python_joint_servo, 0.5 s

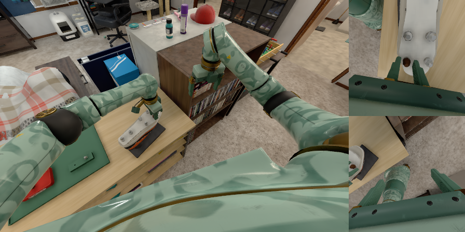R joints 46 38 -34 105 164 164 147, 440 -269 313, 0 0 -100, 0 -100 0, 110. L joints 68 -2 -89 57 97 -96 -158, 475 -33 172, 0 1 -100, 93 36 0, 28. Torso joints 505. Base. Camera 91 -22 711, 53 -17 -83, -31 -95 0
right.servo_j([0.800, 0.662, -0.585, 1.826, 2.868, 2.860, 2.559])
right.gripper.move(0.110)
left.servo_j([1.189, -0.041, -1.545, 1.001, 1.698, -1.668, -2.764])
left.gripper.move(0.028)
torso.move(0.505)
base.move(0.000, 0.000, 0.000)

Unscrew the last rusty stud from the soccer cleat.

left.servo_j([1.187, -0.043, -1.544, 0.999, 1.697, -1.668, -2.782])
left.gripper.move(0.000)
